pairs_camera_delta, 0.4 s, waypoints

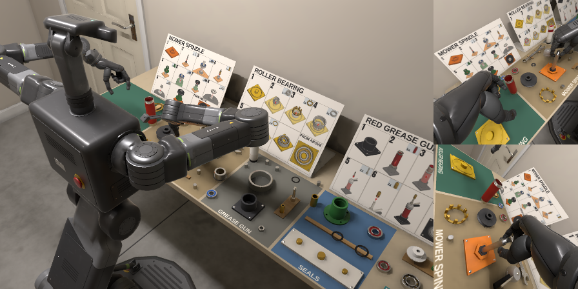R -153 -54 1484, 10 66 74, -12 -73 67, 11, tips 16 28 124, 16 64 125, 6 44 63, -10 43 56, -22 41 51. L -398 -228 1570, 16 91 39, -88 31 -36, 35, tips 15 -12 124, 15 -81 126, 6 -44 75, -10 -40 67, -22 -39 60. Base. Camera 1054, 0 -76 -65

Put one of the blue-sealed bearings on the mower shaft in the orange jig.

R: position x=+0 y=+0 z=+0 grip=+6 thumb thumb_x=-1 thumb_y=-4 thumb_z=+0 index index_x=-1 index_y=+5 index_z=+0 middle middle_x=+0 middle_y=-1 middle_z=+8 ring ring_x=+0 ring_y=-2 ring_z=+6 little little_x=+0 little_y=-2 little_z=+8 | L: position x=+0 y=+0 z=+0 grip=-1 thumb thumb_x=+0 thumb_y=+0 thumb_z=-1 index index_x=+0 index_y=+0 index_z=+0 middle middle_x=+0 middle_y=+0 middle_z=+0 ring ring_x=+0 ring_y=-1 ring_z=-1 little little_x=+0 little_y=+0 little_z=+0 | base forward=+0 left=+0 turn_left=+0.0
